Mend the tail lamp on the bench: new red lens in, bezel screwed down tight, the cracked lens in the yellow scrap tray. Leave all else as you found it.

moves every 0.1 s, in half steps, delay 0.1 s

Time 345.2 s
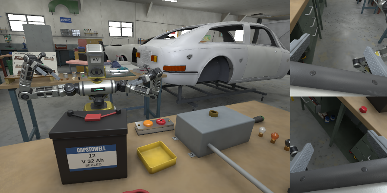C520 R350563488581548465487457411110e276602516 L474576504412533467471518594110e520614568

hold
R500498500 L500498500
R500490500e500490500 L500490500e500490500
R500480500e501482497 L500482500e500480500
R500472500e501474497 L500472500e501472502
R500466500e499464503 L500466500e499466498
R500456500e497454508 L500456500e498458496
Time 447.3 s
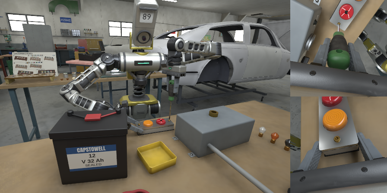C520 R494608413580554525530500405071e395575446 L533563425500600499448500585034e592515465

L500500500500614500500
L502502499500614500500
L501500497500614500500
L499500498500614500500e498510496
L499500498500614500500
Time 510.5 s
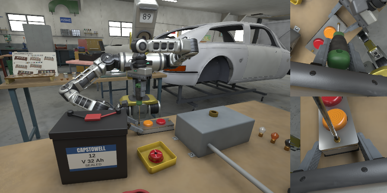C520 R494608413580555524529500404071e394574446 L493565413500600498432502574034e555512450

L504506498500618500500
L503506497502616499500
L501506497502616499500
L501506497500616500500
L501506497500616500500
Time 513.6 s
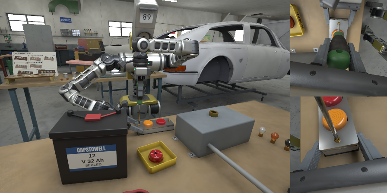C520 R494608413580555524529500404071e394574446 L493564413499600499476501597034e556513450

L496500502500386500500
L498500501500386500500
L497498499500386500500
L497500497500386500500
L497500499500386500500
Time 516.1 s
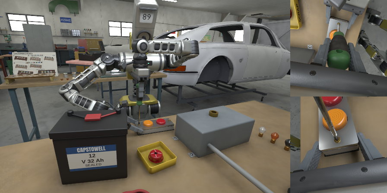C520 R494608413580555524529500404071e394574446 L493565413499600498479501598034e556514450

L501506497500616500500
L501506497500616500500
L500506496500616500500
L498506496502616499500
L498506496500616500500
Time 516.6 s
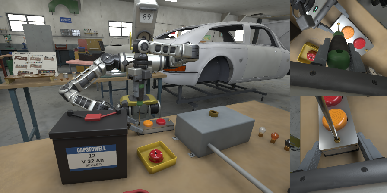C520 R494608413580555524529500404071e394574446 L493565413498600500576502565034e556519448

L499506498500616500500
L499506498500616500500
L497506499500608500500
L499506498500570500500
hold
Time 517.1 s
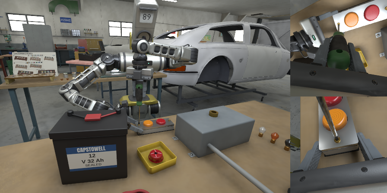C520 R494608413580555524529500404071e394574446 L493565412499600501594501466034e555522447

hold
hold
L500498500
L500490500500494500500
L500490500500454500500
L503494501500410500500e503486503
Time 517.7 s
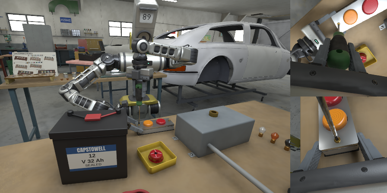C520 R494608413580555524529500404071e394574446 L493565412499600501591501458034e555522447

L503498501500390500500
L503500501500388500500
L502500504500386500500
L502500504500386500500
L501500502500386500500e502482505
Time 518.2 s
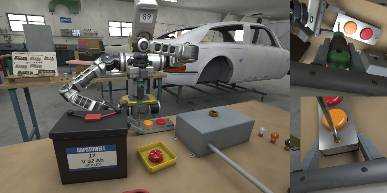C520 R494608413580555524529500404071e394574446 L493564413499600500586501550034e556518448

L499500503500386500500
L499500503500386500500
L499500503500386500500
L498500501500386500500
L496500502498386501500
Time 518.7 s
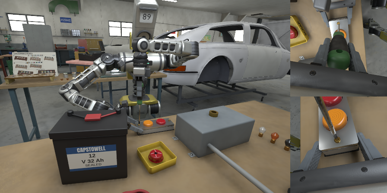C520 R494608413580555524529500404071e394574446 L493564413499600499497501600034e556514449

L498500501498386501500
L498498501500386500500e491476509
L496500502500386500500
L497500499500386500500
L497500499500386500500
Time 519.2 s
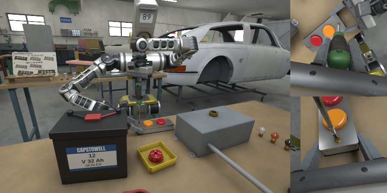C520 R494608413580555524529500404071e394574446 L492564413501600498411501545034e554509451

L497500497500386500500
L498500496500386500500
L499500498500386500500
L499500498500386500500
L499502498500394500500
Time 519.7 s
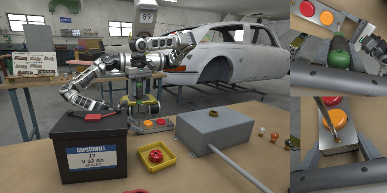C520 R494608413580555524529500404071e394574446 L492564413502600500418501443034e551505453

L501508497500434500500
L500514500500484500500
L501512502500544500500
L501508502500592500500
L501508502500612500500
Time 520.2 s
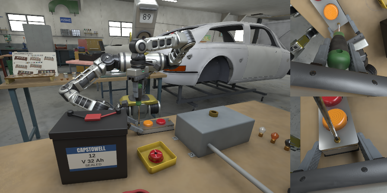C520 R494608413580555524529500404071e394574446 L492565413502600500443501418034e550503453

L501508502500616500500e510516493
L503508501500616500500
L503508501500616500500
L503508501500616500500
L503508501500616500500
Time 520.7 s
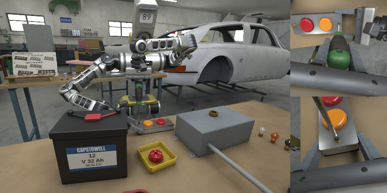C520 R494608413580555524529500404071e394574446 L492565413501600499400501508034e553508452

L504508500500616500500
L504508498500618500500
L504506498502618499500
L503506497502616499500
L503506497500616500500
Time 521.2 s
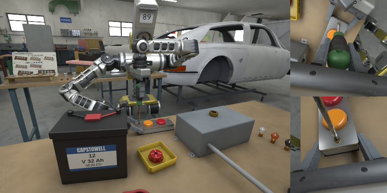C520 R494608413580555524529500404071e394574446 L493565413500600498460501591034e555513450

L503508497500616500500
L501506497500616500500
L501506497500616500500
L501506497500616500500e500512496
L500506496500616500500
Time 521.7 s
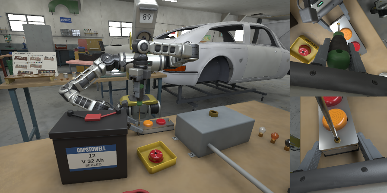C520 R494608413580555524529500404071e394574446 L493566413499600499561501580034e556518448

L498506496502616499500
L498506496500616500500
L497506499500618500500
L497506499500610500500
L499506498500568500500
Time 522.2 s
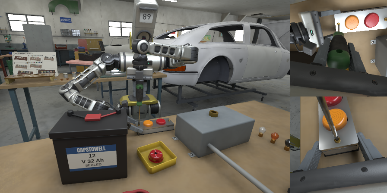C520 R494608413580555524529500404071e394574446 L493566412499600501599501485034e555521448

L500506500500526500500
hold
hold
L501498497
L502490499502492499500
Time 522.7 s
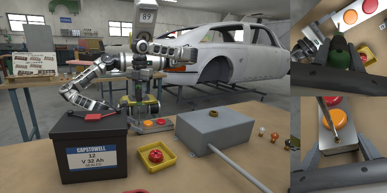C520 R494608413580555524529500404071e394574446 L493566412500600501590501456034e555521447

L502490499500454500500
L501494502500412500500
L503500501500390500500
L503500501500386500500
L502500504500386500500e507482506
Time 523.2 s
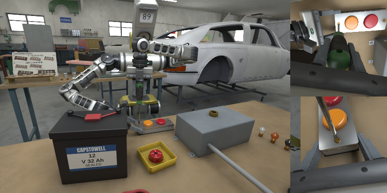C520 R494608413580555524529500404071e394574446 L493564412499600501600501510034e555520448

L502500504500386500500
L501500502500386500500
L499500503500386500500
L499498503498386501500
L499500503500386500500
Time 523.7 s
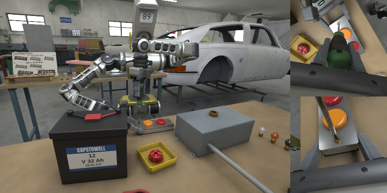C520 R494608413580555524529500404071e394574446 L493564413499600500539501592034e556516449

L498500501500386500500
L496500502500386500500
L496500502500386500500e492478508
L498500501500386500500
L498500501500386500500
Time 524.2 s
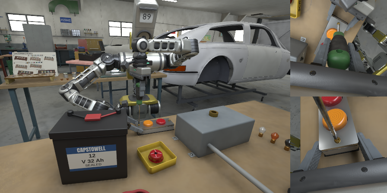C520 R494608413580555524529500404071e394574446 L493564413500600499438501578034e555511450

L497500499500386500500
L497500499500386500500
L497500497500386500500
L498500496500386500500
L499500498500386500500
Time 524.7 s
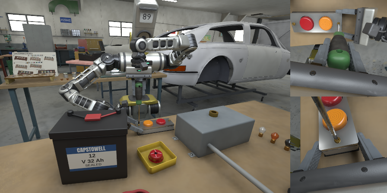C520 R494608413580555524529500404071e394574446 L492564413501600499401501483034e552506452

L501500497500386500500e485476511
L501500497500394500500
L499506498500434500500
L500514500500484500500
L500512500500540500500
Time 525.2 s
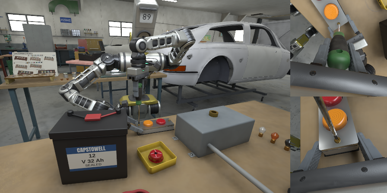C520 R494608413580555524529500404071e394574446 L492565413501600500454501411034e549502454

L501508502500584500500
L501508502500602500500
L501508502500606500500
L501508502500606500500
L503508501500608500500
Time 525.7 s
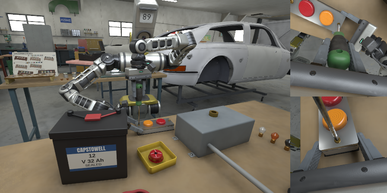C520 R494608413580555524529500404071e394574446 L492566413501600499408501460034e551505453

L503508501500608500500
L503508501500600500500
L502506499500562500500
L502506499500524500500
hold
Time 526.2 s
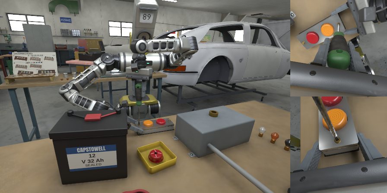C520 R494608413580555524529500404071e394574446 L492566414501600498409501542034e554510451

hold
L500506500500528500500
L502508499500556500500
L502506499500566500500
L502506499500566500500
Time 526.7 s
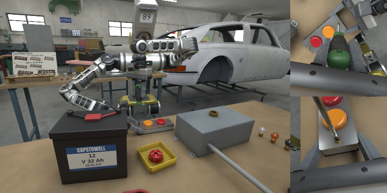C520 R494608413580555524529500404071e394574446 L493566414500600498421501561034e555511451

L502506499500566500500
L502506499500568500500
L502506499500568500500
L502506499500566500500
L501506497502566499500
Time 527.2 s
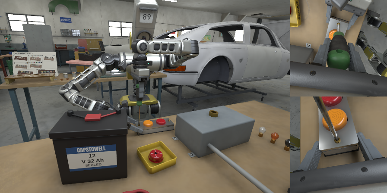C520 R494608413580555524529500404071e394574446 L493566413500600498470502595034e556514450

L501506497502562499500
L502506499500540500500
hold
L500506500500504500500
hold
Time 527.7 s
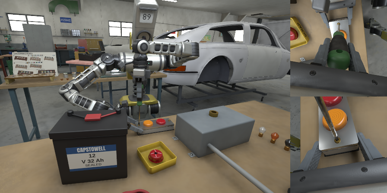C520 R494608413580555524529500404071e394574446 L493566413499600499510501599034e556516449

L500506500500506500500
L502506499500528500500
L501506497500554500500e502504499
L501506497500564500500
L499506498500566500500
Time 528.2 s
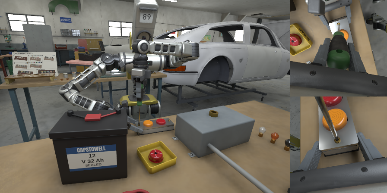C520 R494608413580555524529500404071e394574446 L493566413499600499529501596034e556516449

L499506498500568500500
L499506498500570500500
L499506498500570500500
L499506498500570500500
L499506498500570500500
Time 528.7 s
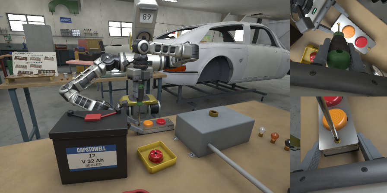C520 R494608413580555524529500404071e394574446 L493566413499600500578501562034e556518448

L499506498500566500500
L500506500500544500500
hold
hold
L500506500500532500500
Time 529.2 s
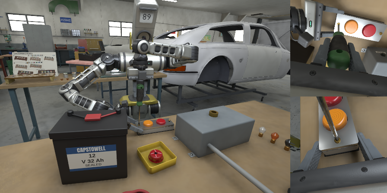C520 R494608413580554524529500404071e394574446 L493566412499600501596501527034e556519448

L499506498500558500500
L499506498500568500500
R500500500500498500500 L497506499500564500500
L498506501500544500500
hold
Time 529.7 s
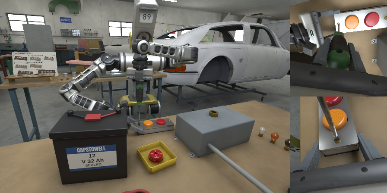C520 R494608413581554524528500404071e394574446 L493566412499600501599501488034e555521448

hold
L500506500
L500506500500512500500
L500506500500526500500
L500506500500542500500
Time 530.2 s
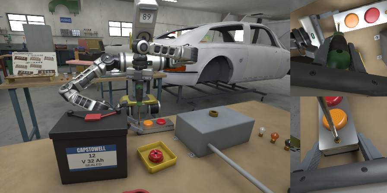C520 R494608413581554524528500404071e394574446 L493566412499600501598501480034e555521448

L500506500500548500500
L498506501500548500500
L498506501500534500500
hold
L500506500500512500500
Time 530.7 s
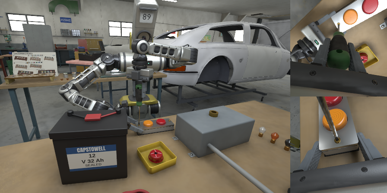C520 R494608413581554523528500404071e394574446 L493566412499600501589501454034e555522447

hold
L500506500500508500500
L500506500500500500500
L500502500500492500500
L500482500500492500500
L500464500500490500500
